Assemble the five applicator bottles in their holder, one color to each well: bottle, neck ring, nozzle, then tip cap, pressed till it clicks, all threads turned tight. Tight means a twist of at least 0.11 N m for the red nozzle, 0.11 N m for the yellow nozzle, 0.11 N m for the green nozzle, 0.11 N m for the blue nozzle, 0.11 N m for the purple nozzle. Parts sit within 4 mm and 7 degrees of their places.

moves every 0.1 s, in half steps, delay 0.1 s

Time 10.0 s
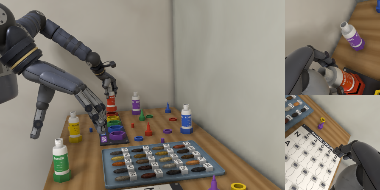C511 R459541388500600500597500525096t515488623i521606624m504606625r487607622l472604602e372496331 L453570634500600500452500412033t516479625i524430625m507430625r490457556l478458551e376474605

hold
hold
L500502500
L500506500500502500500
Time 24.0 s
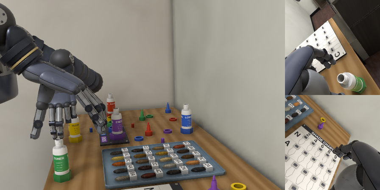C511 R459541387500600500597500525096t515488623i521606624m504606625r487607622l472604602e372496331 L433563461500600500484500599062t515492625i524415626m506415626r490460566l479461560e442541559

L495582496m500505500
L494580500t500496500i500504500m500505500
L497556501t500496500i500505500m500506500
L500534500t500496500i500505500m500506500
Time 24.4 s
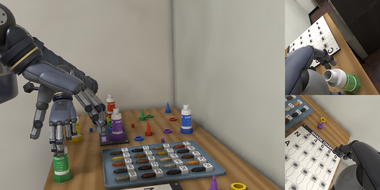C511 R459541387500600500597500525096t515488623i521606624m504606625r487607622l472604602e372496331 L432578460500600500484500599052t515487625i524420626m506421626r490460566l479461560e436548562

L502518501t500496500i500505500m500506500
L500508500t500496500i500506500m500506500
Lt500496500i500506500m500506500
Lt500496500i500506500m500506500
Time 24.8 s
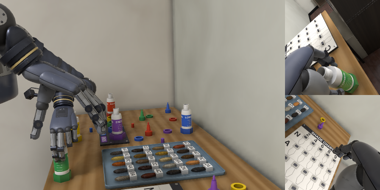C511 R459541387500600500597500525096t515488623i521606624m504606625r487607622l472604602e372496331 L432580460500600500484500599039t515482625i524427626m506429626r490460566l479461560e434549562

Lt500495500i500506500m500506500
Lt499500500i500506500m500501500
Lt500494499i499503499m500503498
Lt501485497i499505498m500507497r500499498l500500498
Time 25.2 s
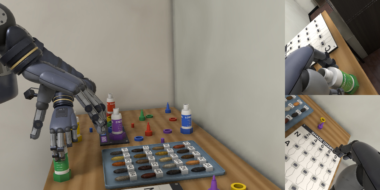C511 R459541387500600500597500525096t515488623i521606624m504606625r487607622l472604602e372496331 L432580460500600500484500599037t515483625i524432626m506431626r490460566l479461560e434549562

Lt502476494i498508497m500510496r500500497
L504494501500498500500t502482496i499507498m500508497r500500497l501500497
L516470508500486500500i499508498m499509497r500500497
L530442516500476500500t501484497r500500497l501499497
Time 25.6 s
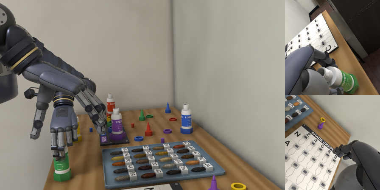C511 R459541387500600500597500525096t515488623i521606624m504606625r487607622l472604602e372496331 L434578461500600500480500598034t516480624i524431625m506431625r490460563l479461557e435548562

L543426527500470500500r500500497
L551424539500468500500
L555428551500470500500r500500497l500500498
L553432561500470500500t501481496i499509498m500510497l500500498
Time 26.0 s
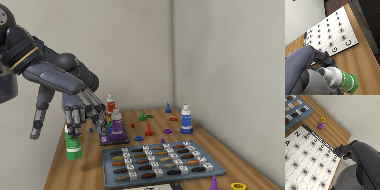C511 R459541387500600500597500525096t515488623i521606624m504606625r487607622l472604602e372496331 L444562469500600500459500591034t516481624i524431625m506431625r490460560l479460554e438540567

L550440569500470500500t501479495i499510497m500511496r500499497l500500498
L548446576500470500500t501477494i498511497m500512496l500499498
L545452582500468500500
L541458587502468501500t501480496i499509498m500510497r499499499
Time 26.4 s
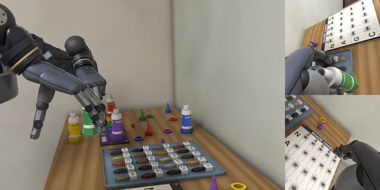C511 R459541387500600500597500525096t515488623i521606624m504606625r487607622l472604602e372496331 L455550485500600499439501579034t515480624i523431625m506432625r491459557l479459552e434531580

L536464589502470501500t501484497i499507499m500508498l500499499
L535468593500470500500m500509497r499499499
L529472597500470500500r500498499
L526478600500470500500i499508498
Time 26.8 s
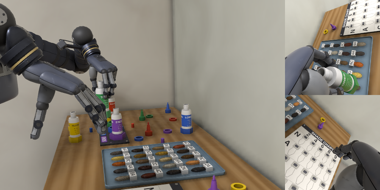C511 R459541387500600500597500525096t515488623i521606624m504606625r487607622l472604602e372496331 L462543505500600499422500563034t515481624i524431626m506431626r490458556l478458551e422521594

L521482600503468499500
L518486603503468499500
L513492604500470500500
L509498604500470500500
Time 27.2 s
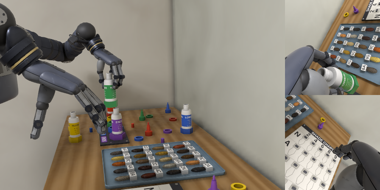C511 R459541387500600500597500525096t515488623i521606624m504606625r487607622l472604602e372496331 L466540528500600500410500543034t515481624i524431625m506431626r490457556l478458551e402507605

L503504604500468500500
L501510603500468500500
L496518604502470501500e416412500
L493526600502470501500e428426493
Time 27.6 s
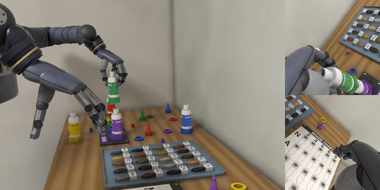C511 R459541387500600500597500525096t515488623i521606624m504606625r487607622l472604602e372496331 L466542550500600500402500521034t515481624i524431625m506431626r490457556l478458551e382487608

L490534599500468500500e440444489
L487542596500468500500
L484550590501470498500
L482558585500470500500t500482496i499508498
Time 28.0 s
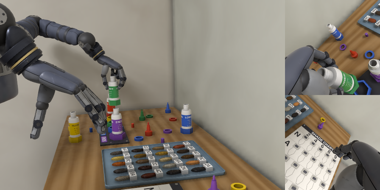C511 R459541387500600500597500525096t515488623i521606624m504606625r487607622l472604602e372496331 L464551571500600500400500498034t515481624i524431625m506431626r490457556l478458551e371477606

L484566580500470500500
L487570572502468501500
L492566559502468501500t501482496
L495556545500472500500t502480496i499509498m499510497
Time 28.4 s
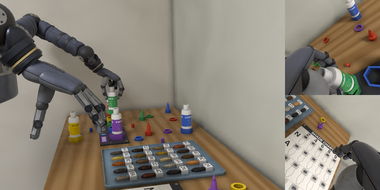C511 R459541387500600500597500525096t515488623i521606624m504606625r487607622l472604602e372496331 L461565586500600500403500475034t515481624i524431625m506431626r490457556l478458551e371478606

L499534525500482500500t502478495i499510497m499511496
L499512508t502480496i499509498
Lt502483496i499508498m500509497
Li499507498
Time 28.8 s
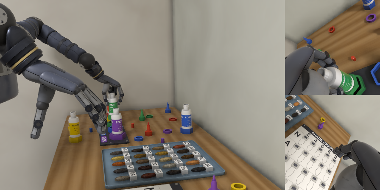C511 R459541387500600500597500525096t515488623i521606624m504606625r487607622l472604602e372496331 L461570590500600500406500467034t515481624i524432625m506432625r490457556l478458551e372480607

Lt501483497
hold
L500502500
L501506498
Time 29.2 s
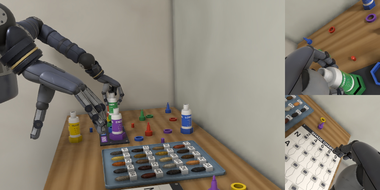C511 R459541387500600500597500525096t515488623i521606624m504606625r487607622l472604602e372496331 L461570590500600500405500467034t515481624i524431625m506432626r490457556l478458551e372480607

L501510498
L498512499
L498512499
L500510500
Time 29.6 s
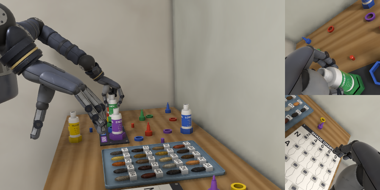C511 R459541387500600500597500525096t515488623i521606624m504606625r487607622l472604602e372496331 L461572589500600500405500467034t515481624i524431625m506432626r490457556l478458551e373482607

L500510500
L500512500
L500512500
L500510500
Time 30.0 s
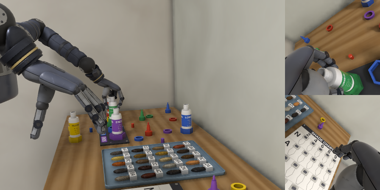C511 R459541387500600500597500525096t515488623i521606624m504606625r487607622l472604602e372496331 L461575589500600500405500467034t515481624i524431625m506432626r490457556l478458551e374483607

L500510500
L500512500
L500512500
L500510500500502500500
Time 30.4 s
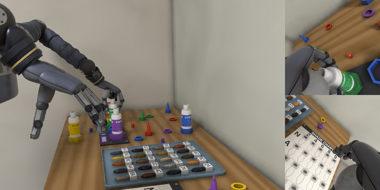C511 R459541387500600500597500525096t515488623i521606624m504606625r487607622l472604602e372496331 L461577589500600500405500467034t515481624i524431625m506432626r490457556l478458551e376484608

L499508497
hold
L500500500
hold
hold
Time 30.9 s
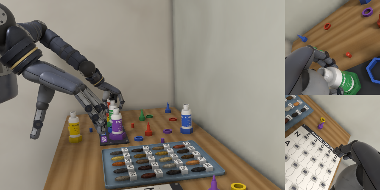C511 R459541387500600500597500525096t515488623i521606624m504606625r487607622l472604602e372496331 L461578589500600500405500468035t515481624i524431625m506431625r490457556l478458551e376485608

hold
Lt501489498i499505499m500505498
L500502500t500497500i500501500m500501500
Lt500501500i500499500m500499500
Lt500502500i500498500m500498500
L499496502t500503500i500496500m500496500
L500486500t500505500i500494500m500493500r500501501l500500501
L500464500t500511500i500486500m500485500r500502504l500501504
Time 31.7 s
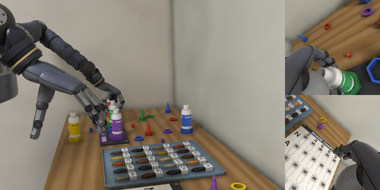C511 R459541387500600500597500525096t515488623i521606624m504606625r487607622l472604602e372496331 L461578589500600500405500468041t515484625i524428625m506428626r490457556l478458551e375484608

L501444498t500507500m500488500l501503504
L508440497r500501506l500501504
L518448492500498500500
L543460482r500500502l500500502
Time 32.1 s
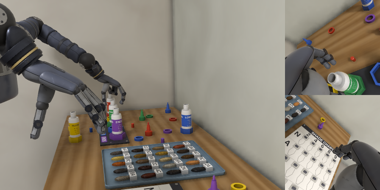C511 R458541387500600500597500525096t515488623i521606624m504606625r487607622l472604602e372496331 L462567589500600500405500468062t515492625i524415625m506415626r490459561l478460555e372480607

L568470475r500500502
L585480469r500500502l501500502
L593486465
L596490462r500500502l500500502
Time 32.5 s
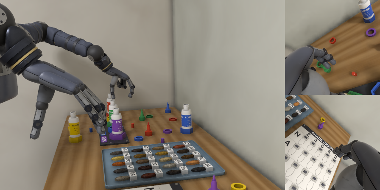C511 R459541387500600500597500525096t515488623i521606624m504606625r487607622l472604602e372496331 L477561583500600500405500467062t515492625i524415625m506415626r490459564l479460557e385492609

L596494462
L596498462r500501501
L596500462e596564469
L596502462l501500501
